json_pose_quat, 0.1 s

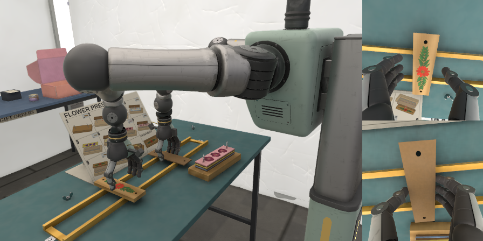R 541 44 32, 0 -4 -100, 10 -99 4, 55, tips 0 -39 145, 23 34 147, 0 34 147, -23 34 147. L 472 333 74, 1 -3 -100, -11 99 -3, 83, tips 0 51 145, 23 -50 147, 0 -50 147, -23 -50 146. Base. Camera -225 821 554, 62 -71 -32, -76 -65 -3
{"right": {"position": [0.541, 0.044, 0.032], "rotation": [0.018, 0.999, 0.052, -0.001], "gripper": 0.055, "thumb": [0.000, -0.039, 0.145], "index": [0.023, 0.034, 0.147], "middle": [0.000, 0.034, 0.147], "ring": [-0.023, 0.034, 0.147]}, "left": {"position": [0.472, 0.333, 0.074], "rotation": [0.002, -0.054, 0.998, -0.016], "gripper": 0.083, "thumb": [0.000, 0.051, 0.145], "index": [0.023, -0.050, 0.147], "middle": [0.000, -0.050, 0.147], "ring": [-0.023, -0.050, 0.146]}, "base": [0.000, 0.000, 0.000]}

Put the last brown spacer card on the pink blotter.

{"right": {"position": [0.541, 0.044, 0.044], "gripper": 0.040, "thumb": [0.000, -0.031, 0.144], "index": [0.023, 0.032, 0.146], "middle": [0.000, 0.032, 0.146], "ring": [-0.023, 0.032, 0.146]}, "left": {"gripper": 0.084, "index": [0.023, -0.049, 0.147], "middle": [0.000, -0.049, 0.146], "ring": [-0.023, -0.049, 0.146]}}
